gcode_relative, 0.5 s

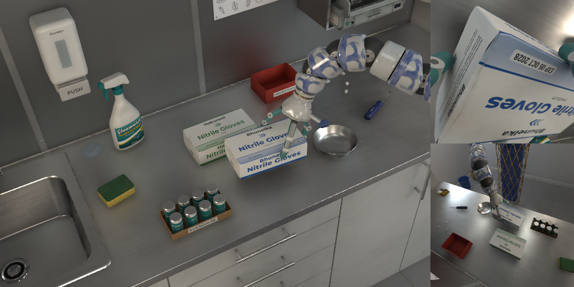R 762 277 102, 4 38 -92, 9 92 38, 125, tips 0 -64 149, 65 33 149, -66 33 148. Camera -220 914 1184, 67 -29 -68, -45 -89 -7

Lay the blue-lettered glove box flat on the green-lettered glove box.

G91 G1 X66.0 Y35.6 Z60.6 A-0.4 B-0.2 C-18.0 S110.6
M100 (index) 0.7 1.2 0.3
M100 (middle) 0.1 1.4 0.1
